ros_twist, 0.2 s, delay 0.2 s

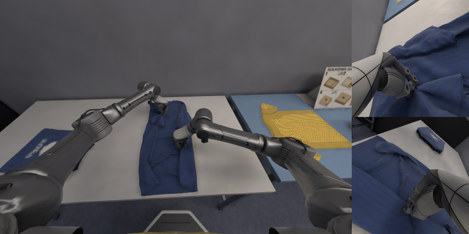R 488 -26 36, 0 -5 -100, -3 100 -5, 0, tips 17 42 135, 20 56 136, 6 53 135, -11 51 132. L 759 96 32, -5 13 -99, -37 92 14, 0, tips 20 -56 131, 29 -59 137, 5 -41 129, -11 -52 131. Base. Head 0 46. Camera 137 0 645, 69 0 -72, 0 -100 0

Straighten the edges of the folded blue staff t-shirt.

right_twist: {linear: {x: 0.001, y: 0.023, z: -0.024}, angular: {x: 0.00, y: 0.00, z: 0.00}}
right_gripper: {position: 0.000}
right_thumb: {thumb_x: 0.000, thumb_y: 0.000, thumb_z: 0.000}
right_index: {index_x: 0.000, index_y: 0.000, index_z: 0.000}
right_middle: {middle_x: 0.000, middle_y: 0.000, middle_z: 0.000}
right_ring: {ring_x: 0.000, ring_y: 0.000, ring_z: 0.000}
left_twist: {linear: {x: 0.001, y: 0.002, z: -0.001}, angular: {x: 0.00, y: 0.00, z: 0.00}}
left_gripper: {position: 0.000}
left_thumb: {thumb_x: 0.000, thumb_y: 0.000, thumb_z: 0.000}
left_index: {index_x: 0.000, index_y: 0.000, index_z: 0.000}
left_middle: {middle_x: 0.000, middle_y: 0.000, middle_z: 0.000}
left_ring: {ring_x: 0.000, ring_y: 0.000, ring_z: 0.000}
cmd_vel: {linear: {x: 0.000, y: 0.000}, angular: {z: 0.00}}
head: {pan: 0.00, tilt: 0.00}
